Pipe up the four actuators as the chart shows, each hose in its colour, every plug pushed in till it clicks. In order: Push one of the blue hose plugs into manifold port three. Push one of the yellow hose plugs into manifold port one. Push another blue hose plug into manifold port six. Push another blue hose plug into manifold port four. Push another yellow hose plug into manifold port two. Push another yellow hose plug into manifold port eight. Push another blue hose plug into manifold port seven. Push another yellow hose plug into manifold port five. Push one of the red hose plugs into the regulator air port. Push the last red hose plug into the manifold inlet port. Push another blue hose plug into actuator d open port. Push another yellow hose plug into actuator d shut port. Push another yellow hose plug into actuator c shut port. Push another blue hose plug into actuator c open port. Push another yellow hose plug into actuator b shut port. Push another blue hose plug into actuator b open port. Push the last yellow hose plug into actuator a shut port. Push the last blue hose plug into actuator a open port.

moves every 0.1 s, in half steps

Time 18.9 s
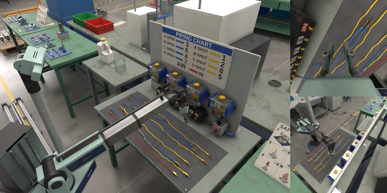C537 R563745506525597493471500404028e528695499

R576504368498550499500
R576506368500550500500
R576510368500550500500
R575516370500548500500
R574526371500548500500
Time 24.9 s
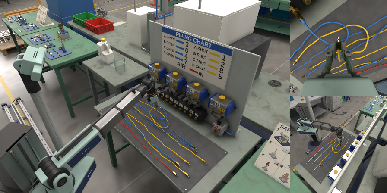C537 R512750552526596506523500403014e482701529

R413506620500460500500
R416508622500460500500
R420510626502460501500
R433514629502460501500
R466522628502460501500
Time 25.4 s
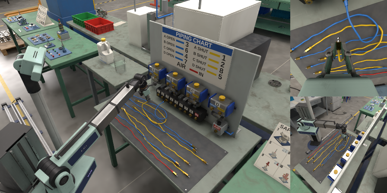C537 R497752576524596512548499412014e469702548

R502532622503462500500
R539540606501466498500
R559542589501474498500
R560538566500484500500
R551528548
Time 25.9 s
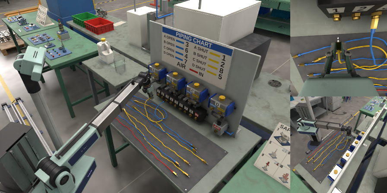C537 R503759594521596517563499423014e476708564

R534518528
hold
hold
hold
hold
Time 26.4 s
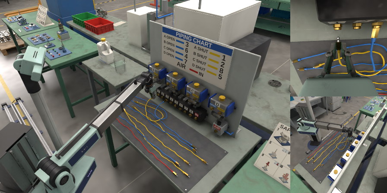C537 R507761598521596517564500423014e481710568

hold
hold
hold
R506498505502498501500
R514498512
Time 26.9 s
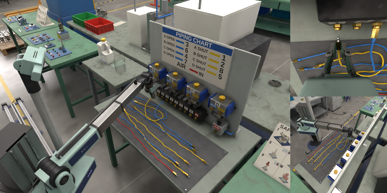C537 R507761598521596517564500424014e481710568

R520498517
R521500518
R520500517
R518500515
R517500514501500498500
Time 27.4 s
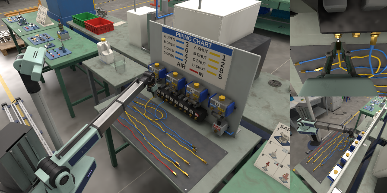C537 R511761601520596518565501424014e485709571

R517500514
hold
hold
hold
hold
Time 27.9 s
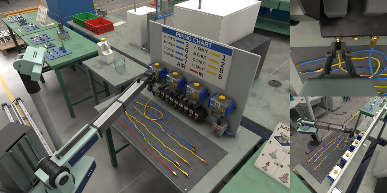C537 R512761602520596518565501424014e486710572

R511500509503500497500
R515500513
R518500515
R520500517504500495500
R520500517
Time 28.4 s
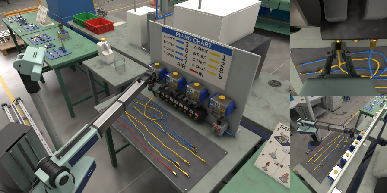C537 R513761603520596518565501424014e487710573

hold
hold
R508500506503500497500
R503500503501500498500
R498500499
R497500497
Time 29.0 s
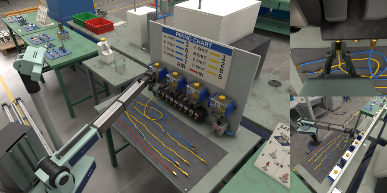C537 R513761603520596518565501424014e487709573

hold
hold
hold
R498500496500500500513
hold
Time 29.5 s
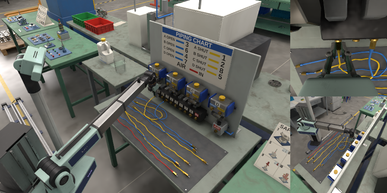C537 R513761603520596518565501424019e487710572

hold
R498500499
R498496499
R494480495
R486460488500502500500
R478434476500508500500
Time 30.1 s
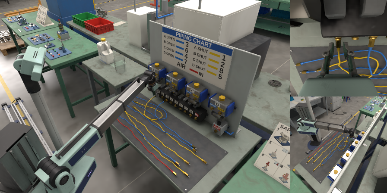C537 R512759602520596518565501424028e486707571

R474418460499516502500
R491424430499528502500
R515440401500536500500
R542462378500542500500
R557476370500546500500
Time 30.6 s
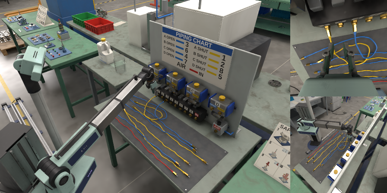C537 R512746588523596514550501414028e484696560

R564488368499548502500
R566494368497548500500
R569496368497546500500
R571498366498546499500
R572500367500546500500
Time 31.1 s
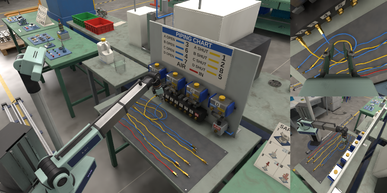C537 R523744565526596507524500403028e493695541

R569502368500546500500
R569502368500548500500
R569502368500548500500
R571504369500548500500
R571504369499546502500
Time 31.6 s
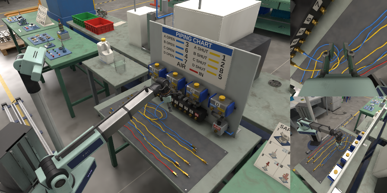C537 R538744536526596498489501401027e504695522

R571504369497546500500
R569504368497546500500
R569506368498546499500
R569508368500546500500
R569510368500546500500
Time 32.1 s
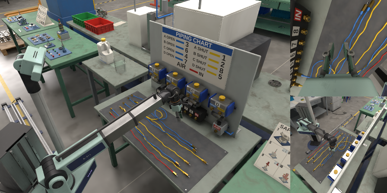C537 R552745511524597490459500409027e517696504

R570516370500548500500
R568526372500548500500
R564540377500546500500
R557556391500544500500
R546568411500538500500
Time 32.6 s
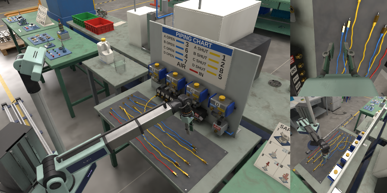C537 R565751486519597483433500426027e531701485

R530568442498530499500
R518560466
R507540485497510500500
R504522493500504500500
hold
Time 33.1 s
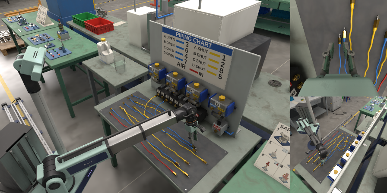C537 R569761478517597480423500436028e536710480

hold
hold
hold
hold
R509506489500502500472
R519512477500504500500
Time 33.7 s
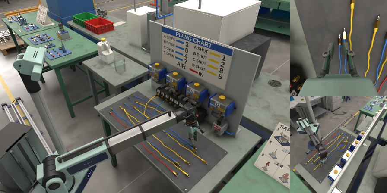C537 R569762478517597480423500436027e536711480

R532524465500506500500
R538532458500506500500
R535540461500506500500
R528544466500506500500
R519542477
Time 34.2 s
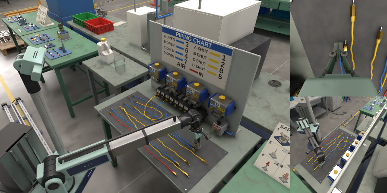C537 R576769470516597480421500439000e543716474

R512536486500502500520
R504524493
R498512493500500500530
R494504495
R491502495
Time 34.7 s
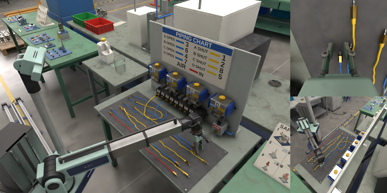C537 R576773469516597480420500440030e544720472

R485500508
R479500522
R470500535
R467500543
R468502541
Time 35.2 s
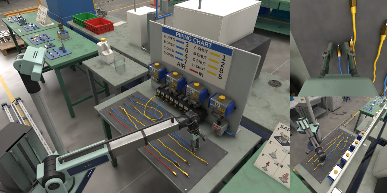C537 R571773474516597480420500440030e540720476

R473502535
R482502521
R490502512
hold
R497502503500500500470
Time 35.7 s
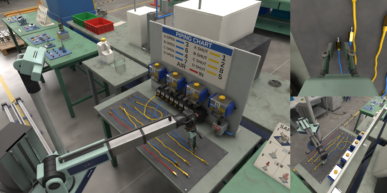C537 R569773477516597479420500440030e536720479

hold
hold
R502502501
hold
hold
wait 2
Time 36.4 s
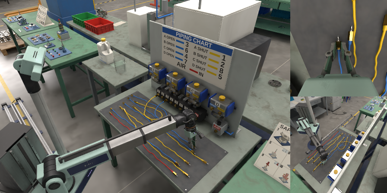C537 R568773477516597479420500440014e536720480

R502482501
R499460504500496500500
R491434511500484500500
R482420521500468500500
R473420535500458500500
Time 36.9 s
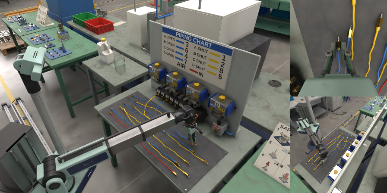C537 R567763479518597481427500432014e535713480

R463424547500452500500
R454436558500450500500
R448448566500448500500
R444460570500448500500
R441472576500448500500
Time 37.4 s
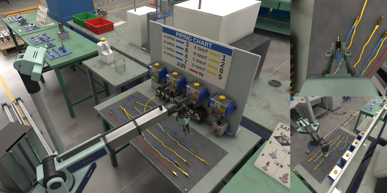C537 R558752491523597488454500411014e524703486

R439480579500448500500
R439486579500448500500
R438492581500448500500
R438496581500448500500
R439500582500450500500
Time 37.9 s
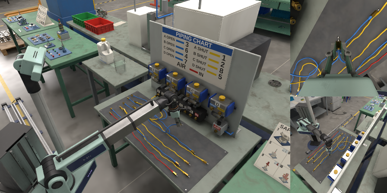C537 R546750507526596496487500401014e511700495

R441502583500450500500
R442504585501450498500
R445506587501448498500
R451508589501448498500
R458510593502448501500
